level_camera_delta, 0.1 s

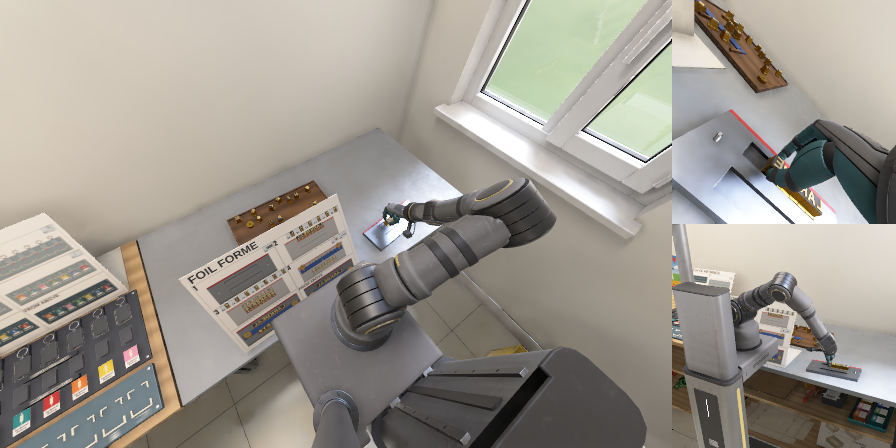R 192 731 480, -8 99 7, -62 -11 77, 5, tips 13 27 105, 13 53 106, 5 37 56. Base. Head -34 58. Camera 766, 0 84 54, 100 0 0

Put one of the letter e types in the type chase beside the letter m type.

R500503504492500493495t501506498i501493498m500500501 B500500500
